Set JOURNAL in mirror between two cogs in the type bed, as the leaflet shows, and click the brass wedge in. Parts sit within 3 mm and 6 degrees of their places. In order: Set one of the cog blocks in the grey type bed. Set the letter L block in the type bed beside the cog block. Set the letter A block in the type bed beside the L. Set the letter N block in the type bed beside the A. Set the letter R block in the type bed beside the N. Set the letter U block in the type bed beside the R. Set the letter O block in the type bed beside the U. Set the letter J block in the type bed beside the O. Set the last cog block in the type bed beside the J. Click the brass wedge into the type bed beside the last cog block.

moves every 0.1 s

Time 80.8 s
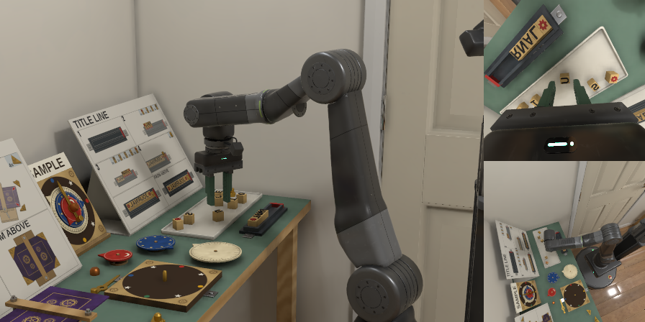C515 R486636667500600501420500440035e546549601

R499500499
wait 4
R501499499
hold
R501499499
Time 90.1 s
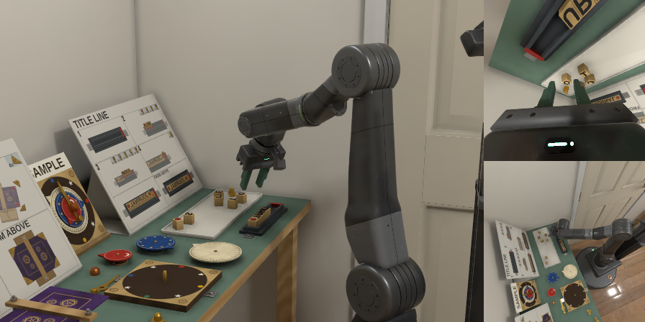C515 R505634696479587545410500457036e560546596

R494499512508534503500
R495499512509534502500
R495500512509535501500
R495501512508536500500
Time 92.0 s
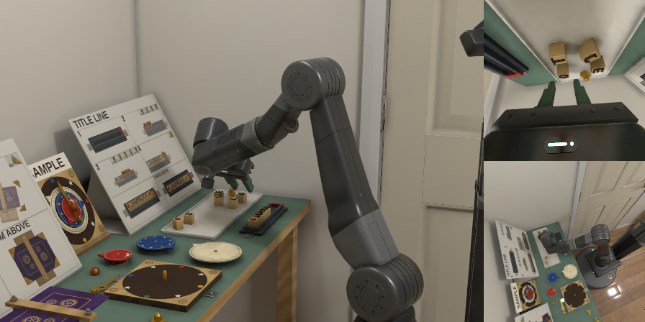C515 R501639706533573560412500548036e537555611

R500510499
R501505499
R501502499
hold
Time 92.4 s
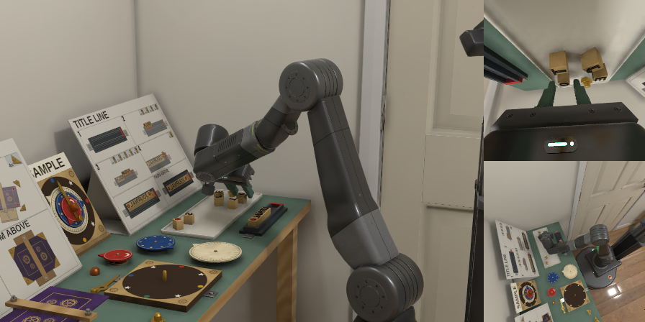C515 R501642706532573560412500547036e536555612

R500500499
R500499499500500500464
hold
hold
hold
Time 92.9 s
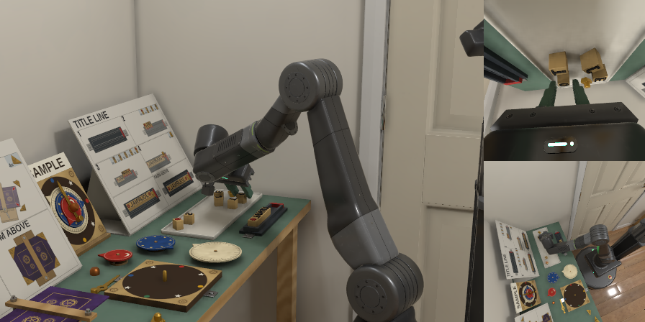C515 R501642706533573560412500547022e536555612

hold
hold
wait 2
R501496499
R501491499
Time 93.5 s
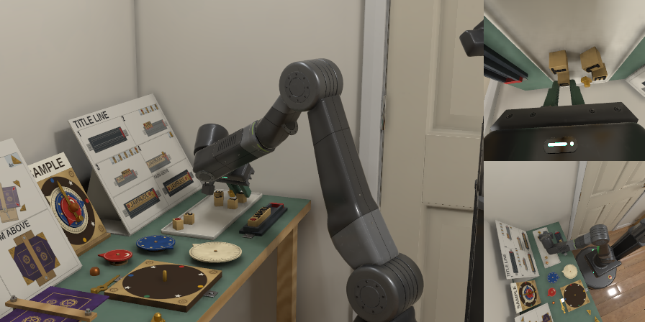C515 R501641706533573560412500547021e536555611

R500484499
R501480499
R503482495
R506485490500499500500
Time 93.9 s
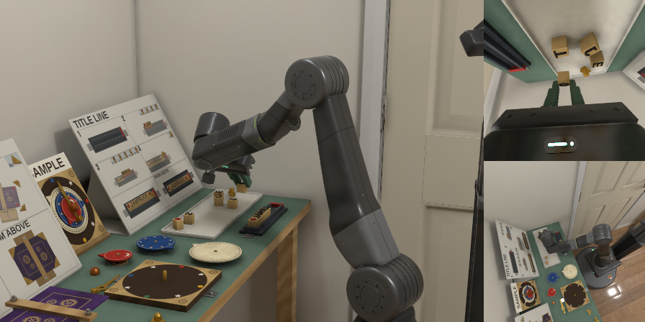C515 R502634704532573560412500547021e539553609

R513489478500497500500
R521494466500495500500
R525498457500494500500
R525503455500494500500
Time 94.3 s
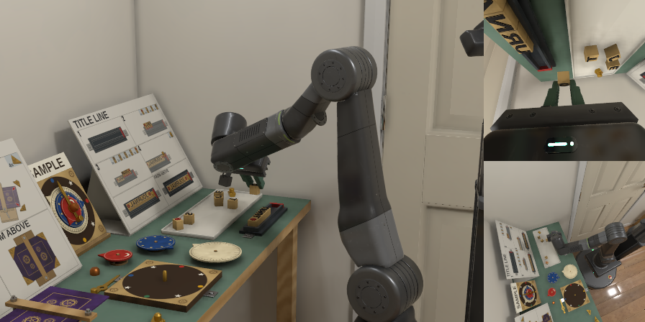C515 R511632689527573563408500540021e551548598

R522505462500495500500
R517506472500496500500
R510505483499497500500
R505502492
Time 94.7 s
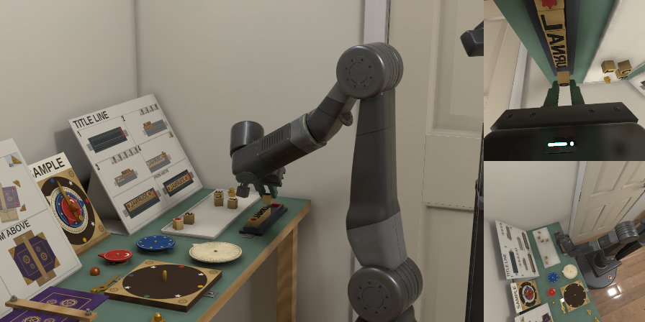C515 R518634678523573564406500534021e561545589

R502500497
hold
hold
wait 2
R500505499
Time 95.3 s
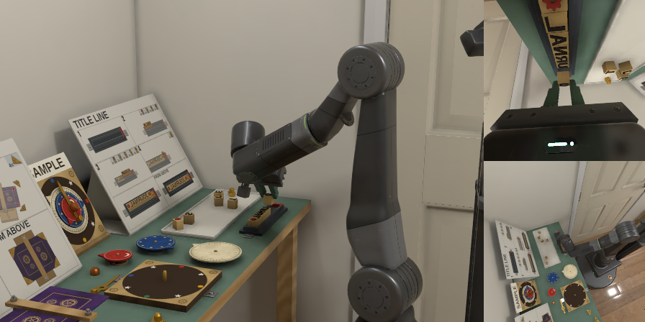C515 R518634678524573564406500534021e562545588

R500510499
R500512500
R500511500
R500509499
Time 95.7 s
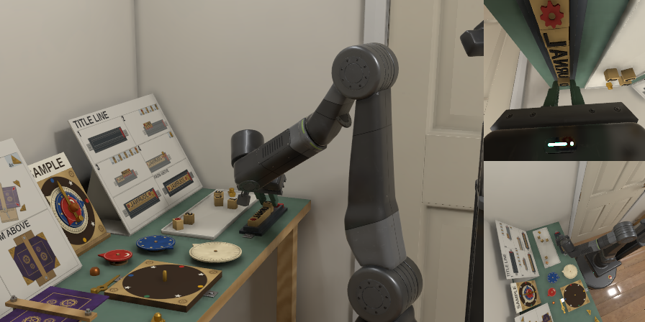C515 R518640678524573564406500535021e559545590

R499507498
R499505498
R500503498500500500515
R500501498
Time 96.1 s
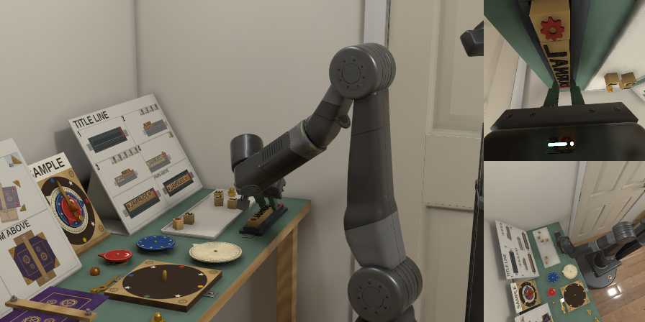C515 R517642677524573564406500534021e558546591

hold
hold
hold
hold
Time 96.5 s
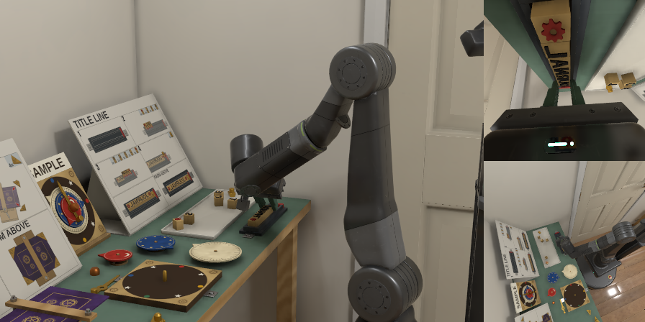C515 R517642677524573564406500534033e558546591

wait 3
R500499500
hold
hold
R500496499
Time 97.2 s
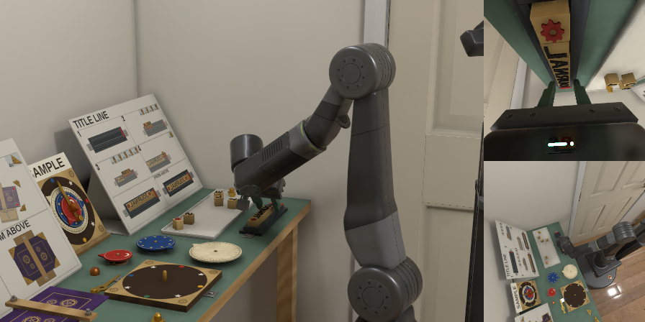C515 R517642677524573564406500535036e558546591

R500492499
R501488500
R500485500
R497485501500499500500
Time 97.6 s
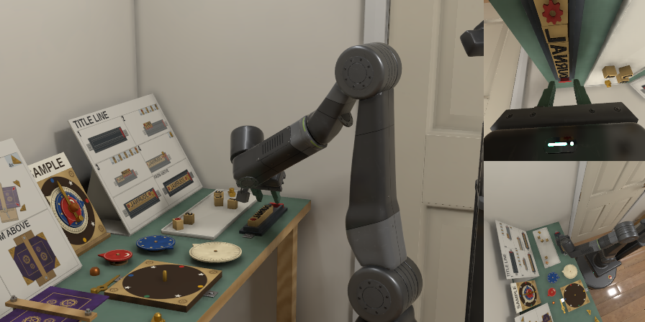C515 R517636677523573564406500534036e561545589

R493487505500497500500
R483492512500492500500
R472495519501487500500
R464497525501483500500
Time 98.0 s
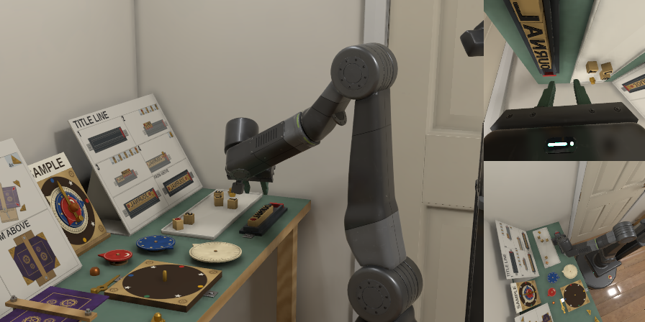C515 R508633684514573567402500520036e559545590

R459499528500480500500
R459501528500480501500
R462502527500482501500
R468502522500485500500
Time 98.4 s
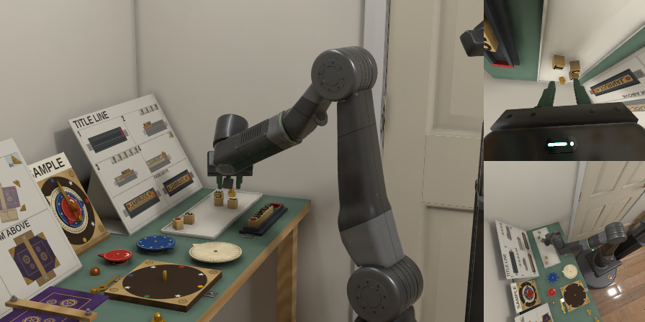C515 R490634696494573568400500492036e551548598

R476502516501489500500
R487501508501493501500
R494500503500496501500
hold
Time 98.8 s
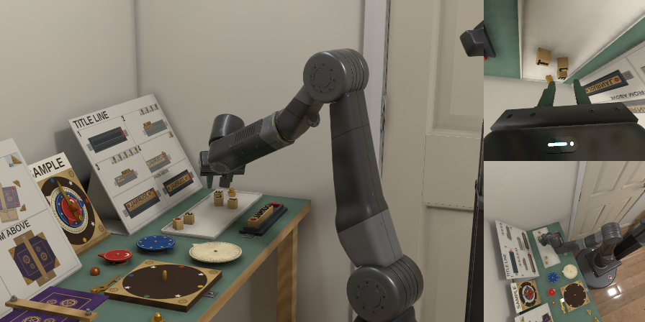C515 R484634700488573567402500482036e547549601

R500500500
hold
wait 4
R501503499
R501507499
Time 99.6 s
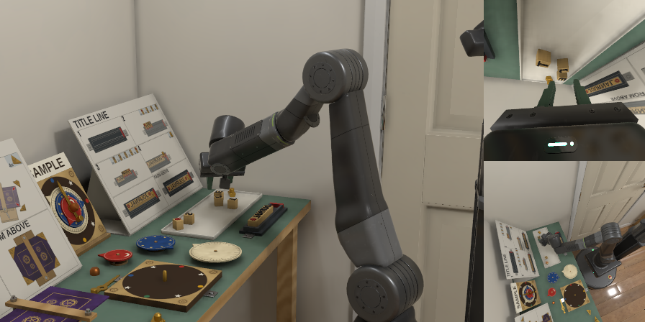C515 R485635700488573567402499482036e547549602

R500511499
R500513499
R500512499
R501509499
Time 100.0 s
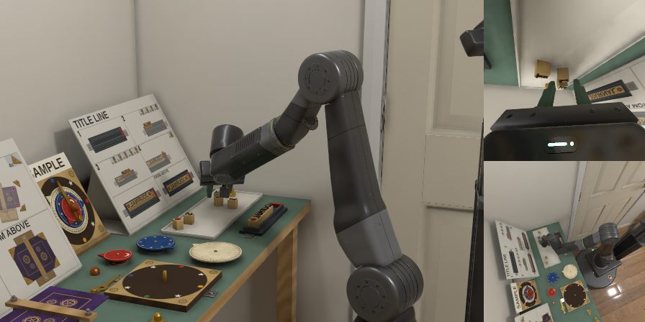C515 R484641700488573567402499482036e545550604

R501506500
R501503500
hold
R500499499
R500499499500500500464
hold
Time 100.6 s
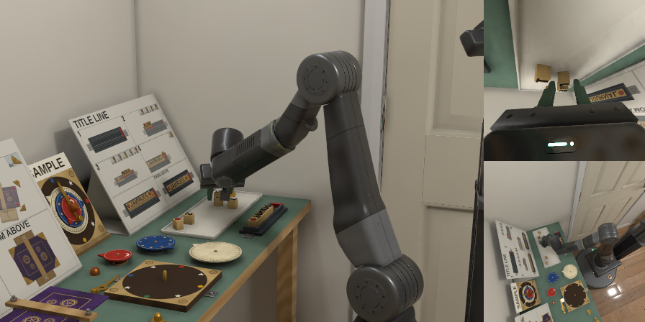C515 R485642700488573567402499482036e544551604

hold
hold
hold
hold
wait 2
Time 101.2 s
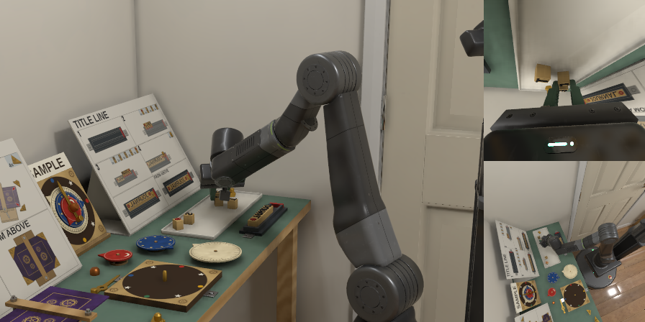C515 R485642700488573567402499482021e544551604

R500495499
R500491499
R501485499
R502481499
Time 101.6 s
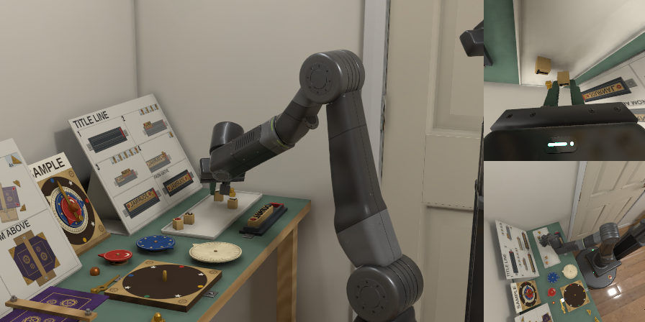C515 R485638700488573567402499482021e546550603

R505481497500502500500
R511485494500505500500
R527490486501512499500
R543494477501519500500
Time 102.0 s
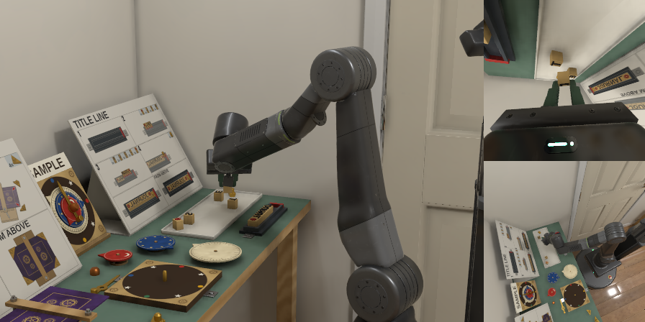C515 R493632695497573568400500496021e550548598

R552499472500523500500
R555503471499524500500
R547505476500521500500
R536505482500516499500
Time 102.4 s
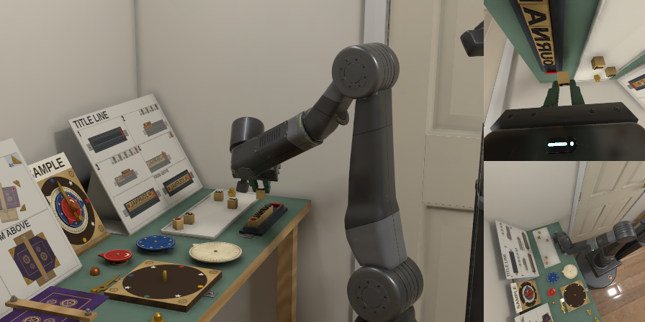C515 R515633684518573566404499527021e560545591

R522505489499510499500
R510503494500505500500
R504501497500502500500
hold
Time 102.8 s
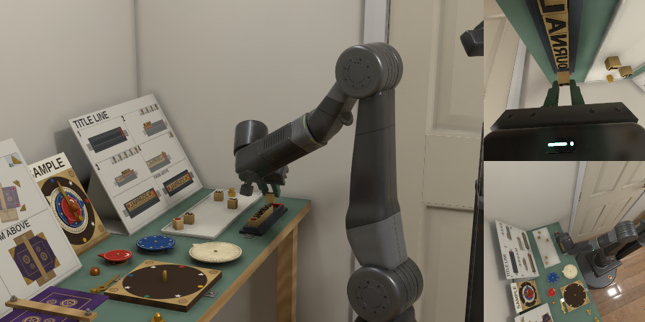C515 R519634682523573564406500534021e561545590

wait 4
R499500500
hold
hold
hold
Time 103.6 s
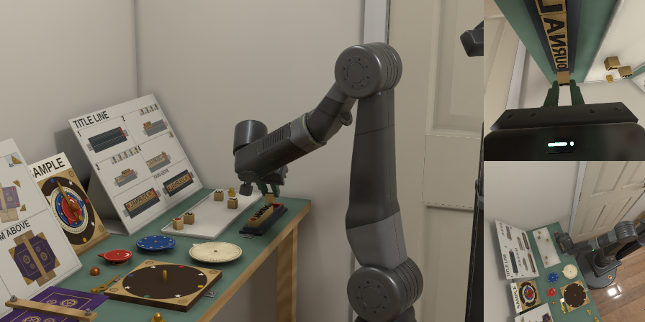C515 R519634682523573564406500534021e561545590

R500504499
R500509499
R500512500
R501512500
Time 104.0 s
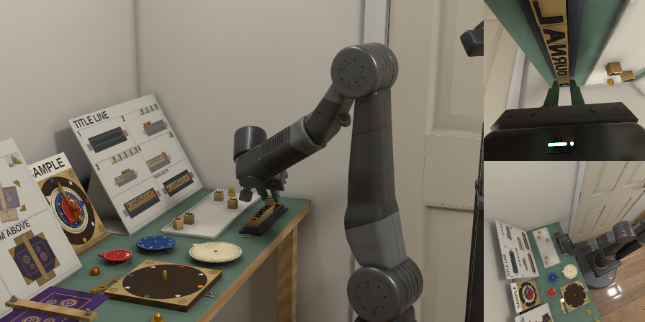C515 R519639682523573564406500534021e559545591

R500510499
R500507498
R499504498
R499502498500500500515
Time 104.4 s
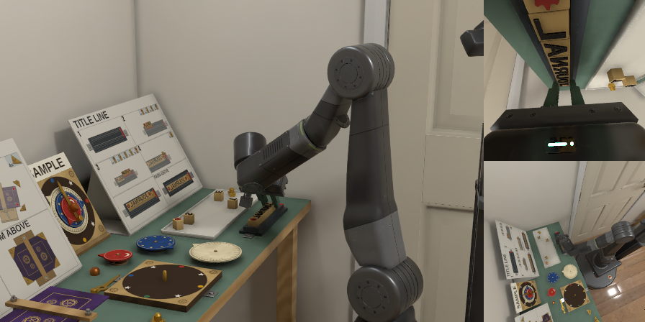C515 R519641682523573564406500534021e558546592

hold
hold
hold
R500500499
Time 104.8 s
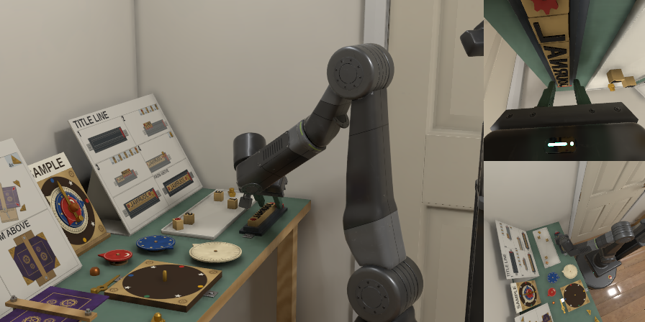C515 R519642682523573564406500534036e558546592

hold
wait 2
R500497500
R500493500
R500487499
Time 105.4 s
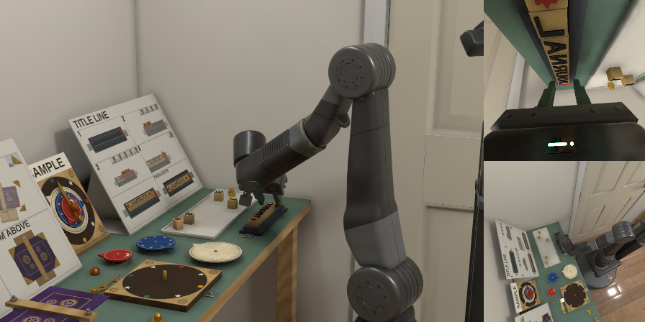C515 R519640682523573564406500534036e558546592

R500484499
R498485498500498500500
R495488497500494500500
R487491493500484500500
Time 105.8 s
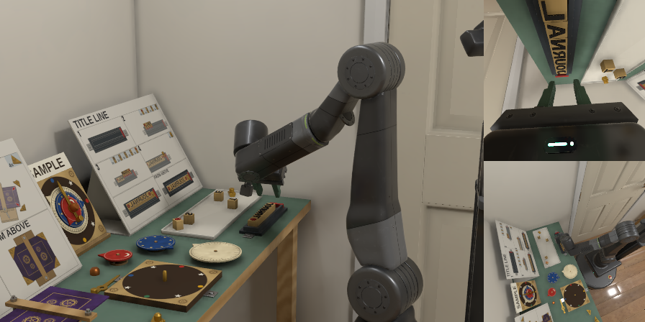C515 R517634681518573566404500527036e562545589

R480495489500475500500
R474497486500468500500
R470499484500463500500
R469500483500461500500
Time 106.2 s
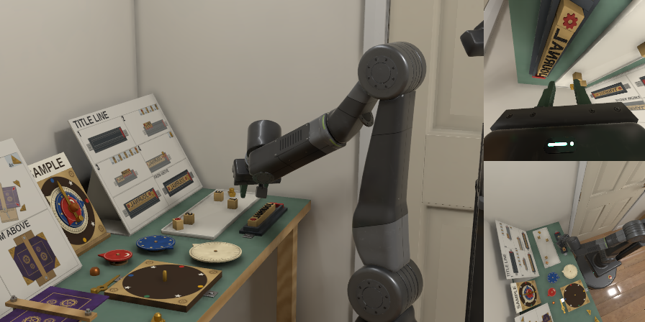C515 R505633674484573566403500476036e571544582

R470500484500462500500
R473499486500467501500
R478499488500473501500
R480500490500475500500
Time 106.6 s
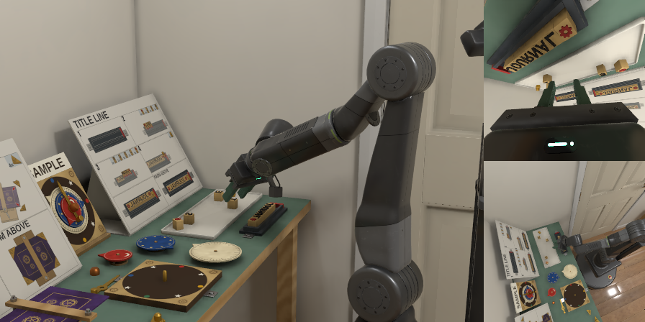C515 R494633668455573552425500434036e574544580

R480500490500475500500
R480500489500476500500
R480500488500476499500
R477500487500472499500
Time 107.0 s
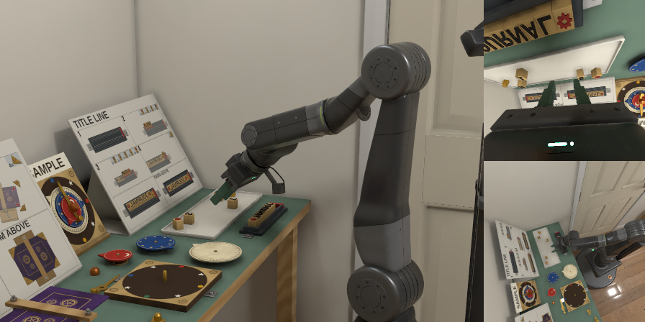C515 R485633663440573532454501411036e572544581

R474500486500468500500
R472500485500465500500
R470499484499463500500
R469500483499462500500
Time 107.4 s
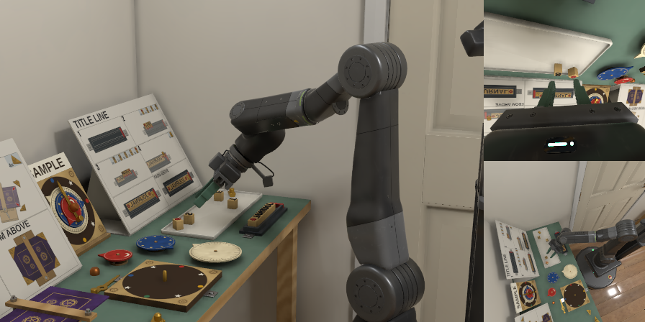C515 R472632657432573496506500400036e563545591

R470502484500463500500
R474503486500467500500
R480504488499474500500
R487503491499482500500
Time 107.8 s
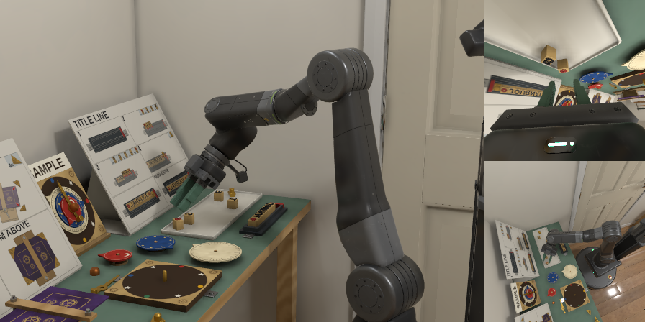C515 R461634651440573467549500413036e549549603

R493502495500490500500
R497501497500496500500
R500500498500498500500
hold
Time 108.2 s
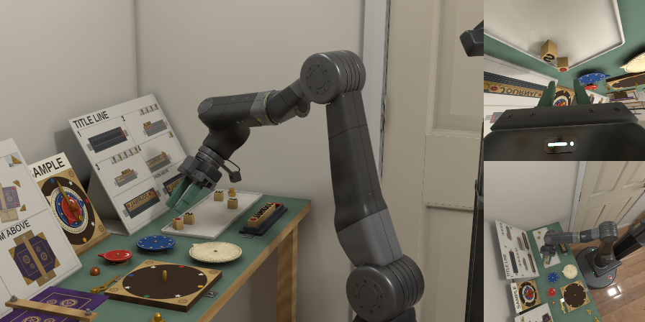C515 R460634650443573462555500417036e546550606

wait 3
R501499499
hold
hold
R501503499
R501507499
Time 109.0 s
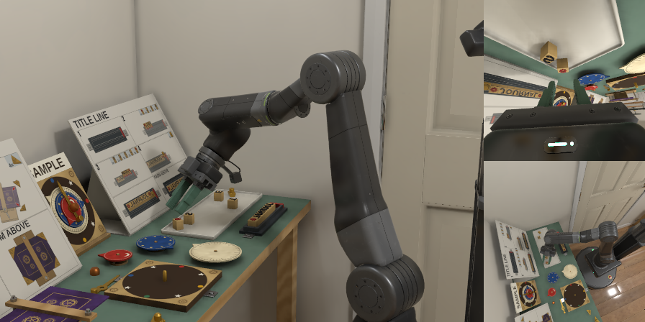C515 R460635650443573463555500416036e546550606

R501510500
R501513500
R500512499
R500509499
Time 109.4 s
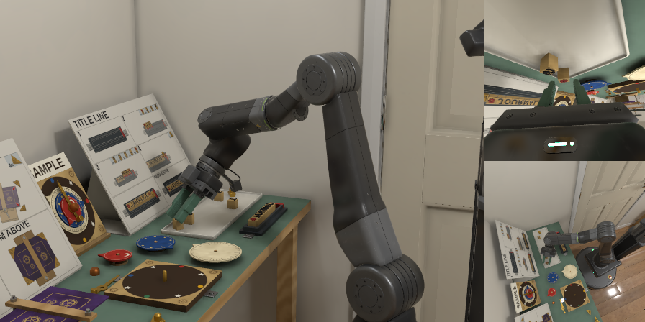C515 R460641650443573463555500416036e544551608

R501506499
R501503499
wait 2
R500500499500500500464
hold
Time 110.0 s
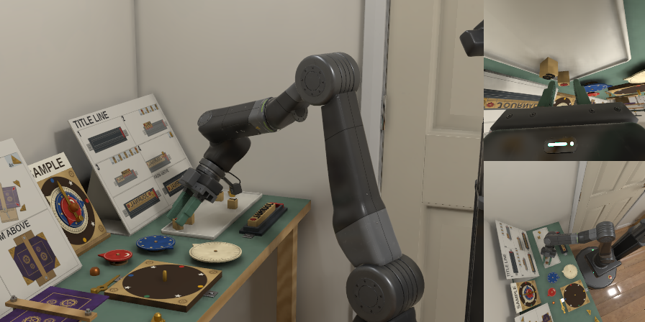C515 R460642650443573463555500416036e544552608

hold
hold
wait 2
R501499499
hold
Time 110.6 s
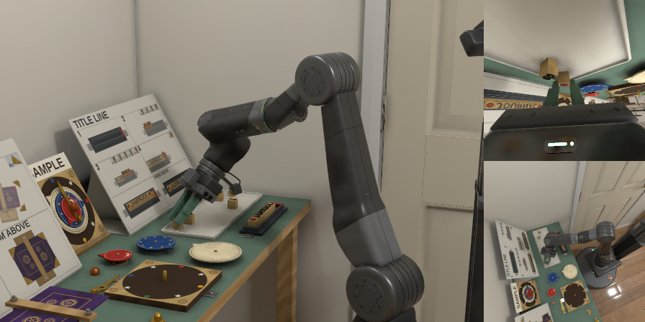C515 R460642650443573463555500416021e544552608

hold
hold
R500495499
R500490499
R501485499
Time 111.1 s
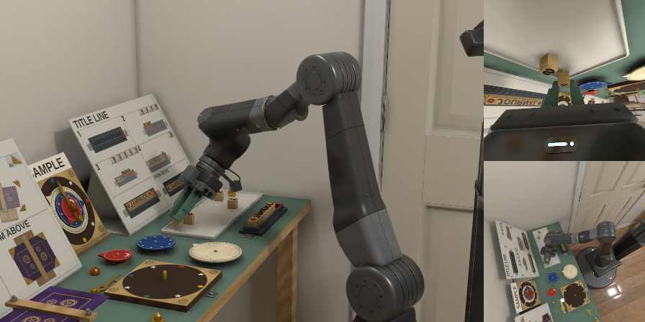C515 R460640650443573462555500416021e545551608

R501481500500501500500
R503481501500503500500
R506485502500506500500
R514490507500515500500
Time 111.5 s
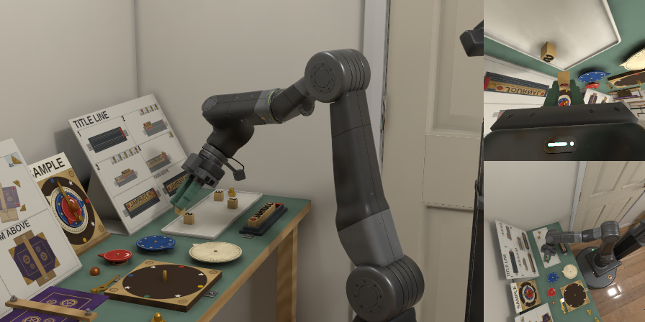C515 R462633652440573467548500412021e548550604

R522494512500525500500
R528496515501533500500
R531498517501537500500
R533499518500538500500
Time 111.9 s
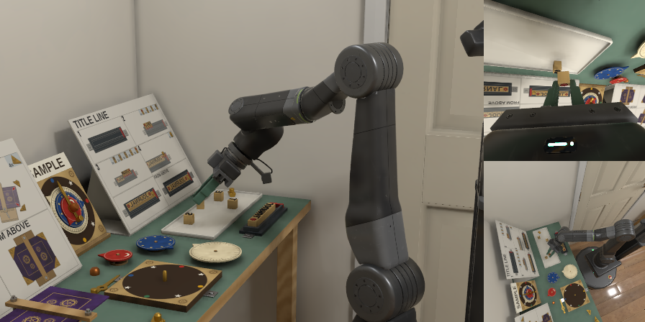C515 R475631659432573501499500400021e561545592

R532500518500538500500
R529500517501535499500
R527500515501532499500
R525500514500530500500
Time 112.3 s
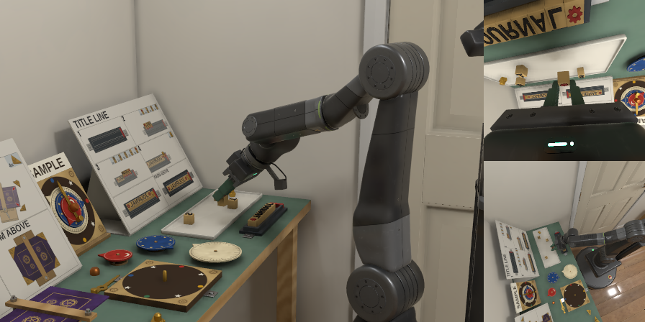C515 R488632666441573534449500414021e571544582

R522500513500527500500
R521500513501526500500
R521500513501526500500
R522499513501527500500
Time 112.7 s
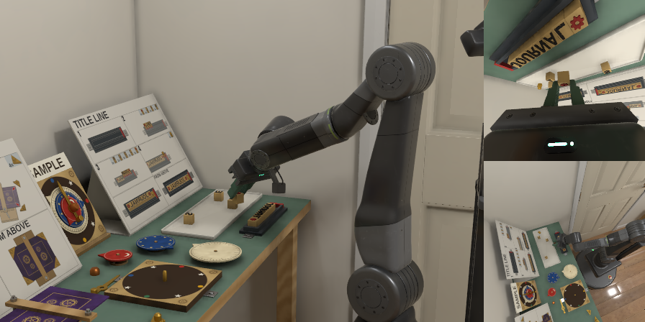C515 R497631672460573555419500441021e574544580

R523499513500529500500
R526500515500532500500
R530500518500536500500
R531501519501537500500
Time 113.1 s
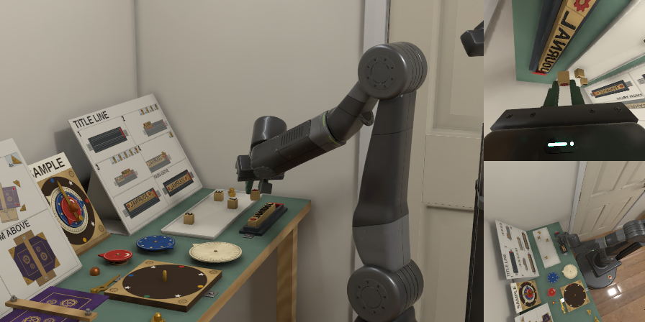C515 R510632680491573567401500488021e571544582

R530503518501536500500
R526505515500531500500
R520506511500525500500
R513505507500516500500
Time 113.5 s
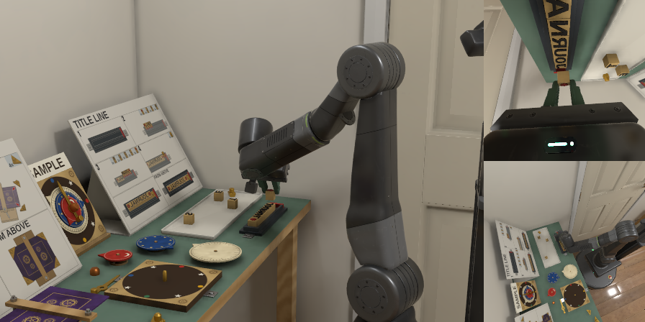C515 R520634686520573565405499530021e562545590

R506502503500508500500
R503501500
R501500500500501500500
hold
